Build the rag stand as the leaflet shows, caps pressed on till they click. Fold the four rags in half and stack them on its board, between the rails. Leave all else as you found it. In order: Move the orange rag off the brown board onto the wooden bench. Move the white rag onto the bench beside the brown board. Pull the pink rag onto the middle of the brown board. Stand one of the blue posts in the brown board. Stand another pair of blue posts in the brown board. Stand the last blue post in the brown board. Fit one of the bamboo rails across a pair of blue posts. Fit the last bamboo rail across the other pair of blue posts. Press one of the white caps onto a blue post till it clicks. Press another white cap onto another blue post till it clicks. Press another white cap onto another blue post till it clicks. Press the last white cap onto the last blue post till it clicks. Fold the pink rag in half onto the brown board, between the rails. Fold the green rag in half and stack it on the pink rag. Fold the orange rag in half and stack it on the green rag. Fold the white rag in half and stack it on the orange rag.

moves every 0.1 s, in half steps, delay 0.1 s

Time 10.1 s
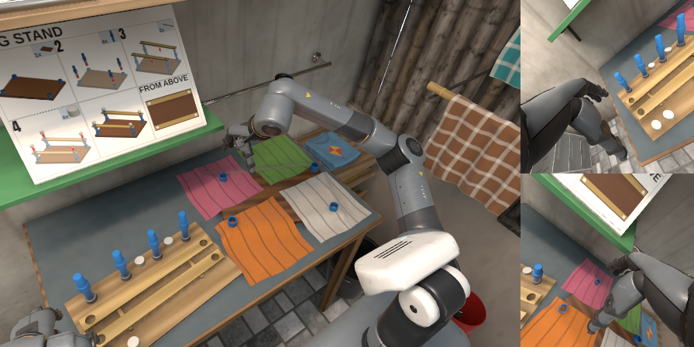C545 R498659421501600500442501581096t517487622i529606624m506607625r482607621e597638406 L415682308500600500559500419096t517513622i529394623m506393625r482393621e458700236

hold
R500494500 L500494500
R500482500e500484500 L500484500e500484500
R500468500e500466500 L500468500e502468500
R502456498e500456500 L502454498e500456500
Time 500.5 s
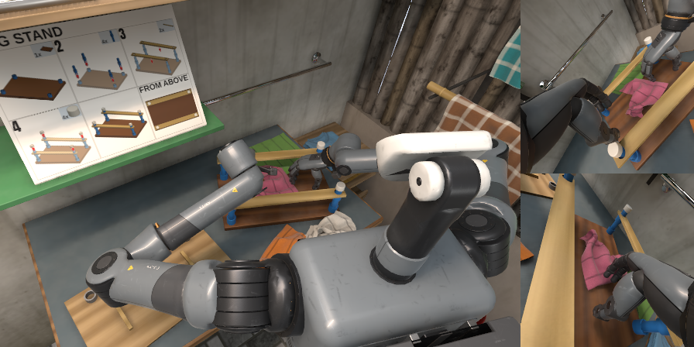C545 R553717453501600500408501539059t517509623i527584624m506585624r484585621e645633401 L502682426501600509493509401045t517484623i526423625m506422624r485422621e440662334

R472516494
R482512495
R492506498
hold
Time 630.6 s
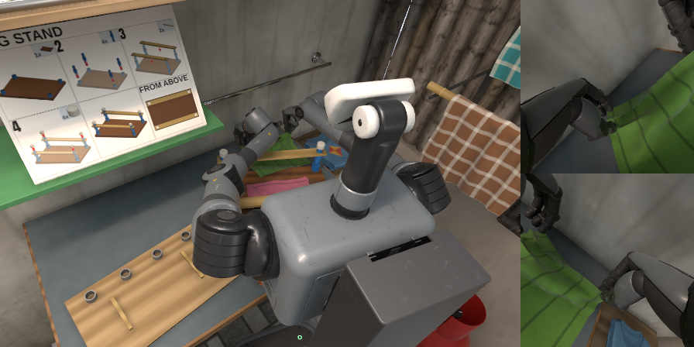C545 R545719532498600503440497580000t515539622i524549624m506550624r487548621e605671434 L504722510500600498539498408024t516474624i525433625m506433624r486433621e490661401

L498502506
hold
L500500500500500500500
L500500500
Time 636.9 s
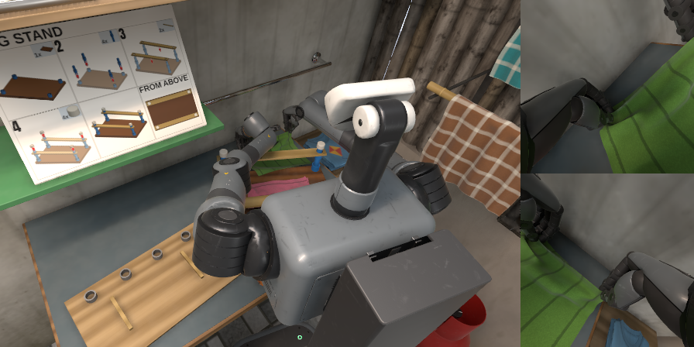C545 R545718531498600503440497580000t515539622i524549624m506550624r487548621e605671434 L504728511500600499538499407000t517454623i525441624m506446625r487449621e493659402

R504486494502500502500 L509470483506492504500
R506486494 L511470479508490502500
R508488495502500502500 L513474479508490502500
R506490494 L511474481508492504500
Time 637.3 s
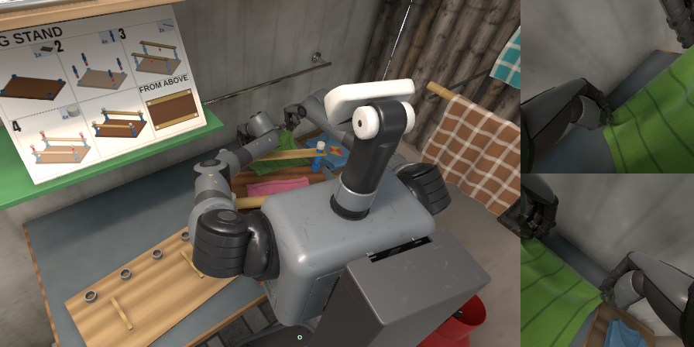C545 R546716530497600504440495580000t515539622i524549624m506550624r487548621e607672433 L505721507498600505544505410000t517454623i525441624m506446625r487449621e481660400

R504490492 L513476481506492504500
R506488492502500500500 L511476481506490504500
R506488494 L511478483506492502500
R506490496502500502500 L509480485506494502500
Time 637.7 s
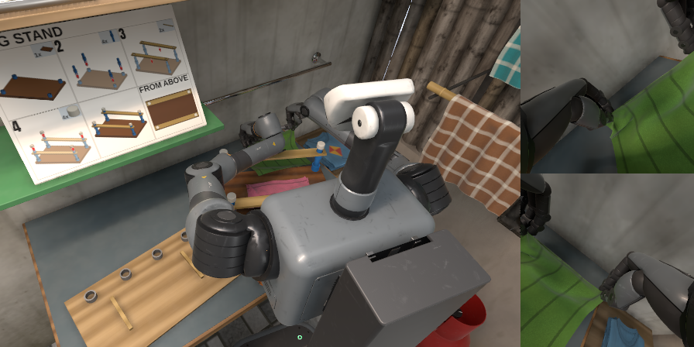C545 R548713529497600505440494580000t515539622i524549624m506550624r487548621e610672432 L508716503494599510549512414000t517454623i525441624m506446625r487449621e476661399

R504494496 L507484488506494502500
L504490492
R500498498 L502496496500498502500
hold
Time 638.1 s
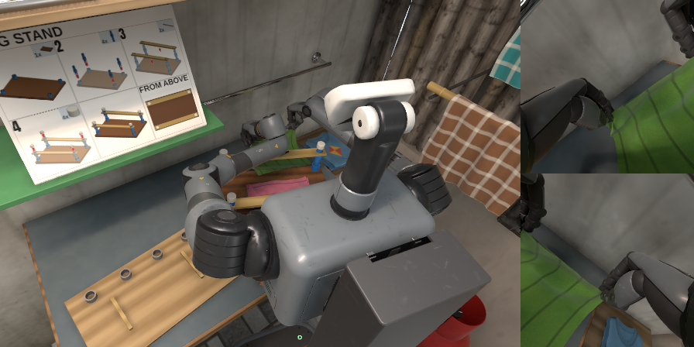C545 R548712528496600505440493580000t515538622i524549624m506550624r487548621e612673431 L509713501493599513552515416000t517454623i525441624m506446625r487449621e474661398

hold
L500500500
R500500500
R500498500 L500498500
R502488498 L502488496
R504476494502500500500 L507476490502500500500
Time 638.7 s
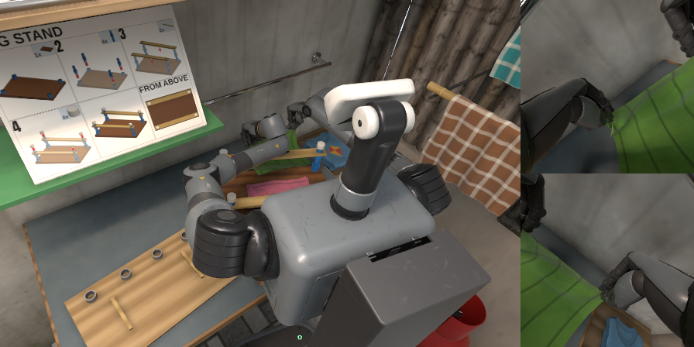C545 R548712528496600505440493580000t515538622i524549624m506550624r487548621e612673431 L509713501492599513552515416000t517454623i525441624m506446625r487449621e475661398

R509462491504500502500 L509462485e482488501
R511450489 L511454481502500502500e482484501
R509446487502498502500 L513448479502502502500e484486501
R509448489504498502500 L511448481502500502500e486486501
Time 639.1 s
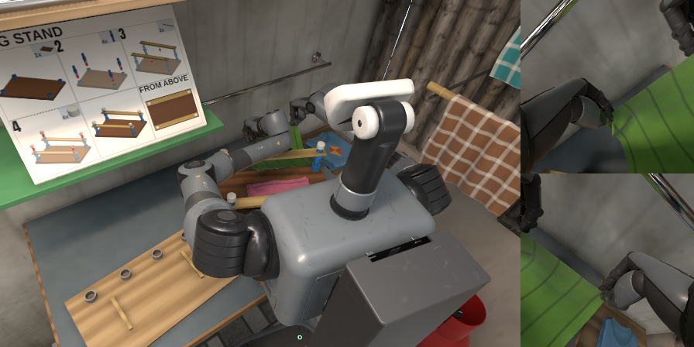C545 R550703526495600507440491580000t515538622i524549624m506550624r487548621e617671430 L512704498491599514552517416000t517454623i525441624m506446625r487449621e470658398

R511448489 L511448481502500502500
R511446489502500502500 L513448481502500502500
R509446489502498502500 L513448481502500502500
R509446491504498502500 L511446483502500502500
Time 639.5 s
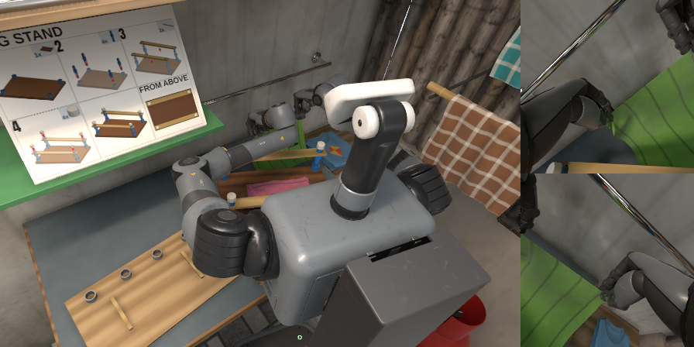C545 R552693524493599509440488579000t515538622i524549624m506550624r487548621e620670430 L514694494490598516551519416000t517454623i525441624m506446625r487449621e469656398

R506446492 L509446485502500502500
R504446494502500502500 L507446486
R504444496 L505446490502500502500e494476506
R504444498 L504444492e496472508
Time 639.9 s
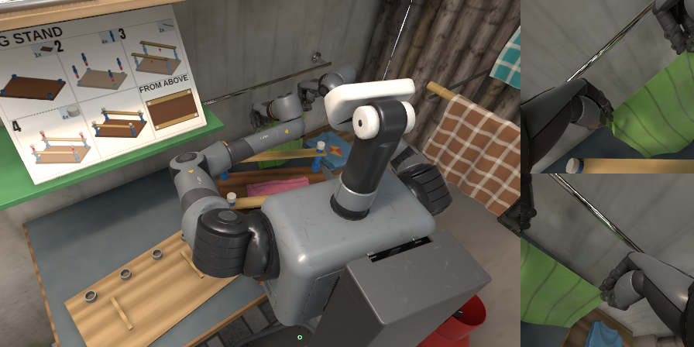C545 R553681522491599512439486578000t515538622i524549624m506550624r487548621e623667431 L516682491489598518551521417000t517454623i525441624m506446625r487449621e468653399

R502446498502500500500 L502444492
R502446498 L502442494502500500500
R502446498 L502444494
R502444500500500502500 L502442494
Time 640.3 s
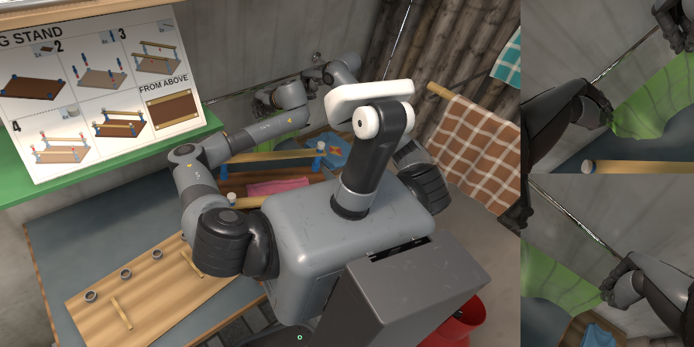C545 R553669522491599513439484578000t515538622i524549624m506550624r487548621e623663433 L517670489489597519551522417000t517454623i525441624m506446625r487449621e467648401

R502444500502500502500 L502444494500500502500
R502446500 L502444494502500502500
R502452500 L502448496e500474504
R502456500 L500456496e500474504
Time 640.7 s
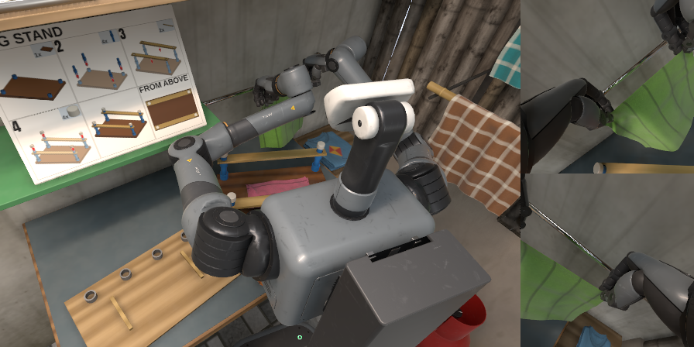C545 R553657522490599513440483578000t515538622i524549624m506550624r487548621e622658436 L517657488488597520551523417000t517453623i525441624m506446625r487449621e468643402

R502468500 L498468496
R502480500 L498476498
R502490502
R502496502 L500498500
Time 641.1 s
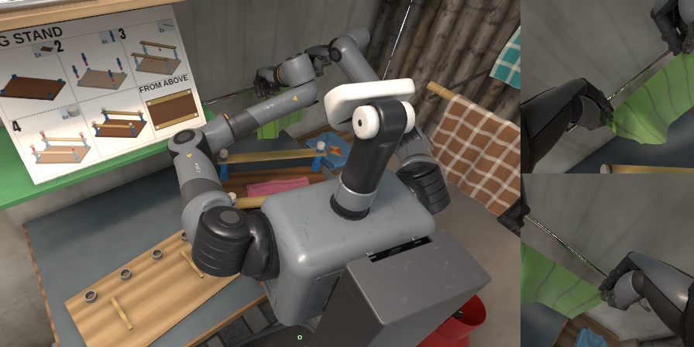C545 R554650521490599513440483578000t515538622i524548624m506550624r487548621e621654438 L517650488488597520551524417000t517453623i525441624m506446625r487449621e468639403

hold
R502502500502500500500
L498500498
R502502500500500500500
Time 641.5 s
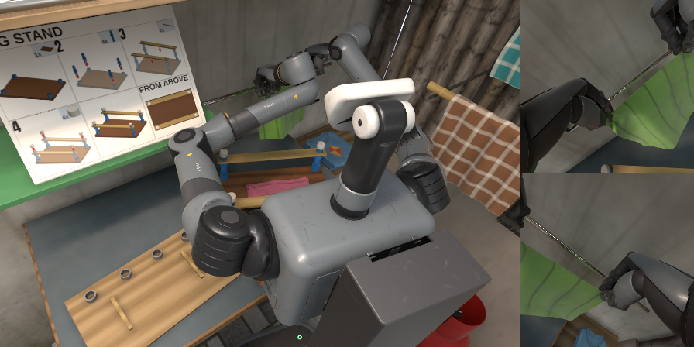C545 R554649522490598514440483578000t515538622i524548624m506550624r487548621e621654438 L518649488488597520551524417000t517453623i525441624m506446625r487449621e469639403

hold
R500502502
hold
hold
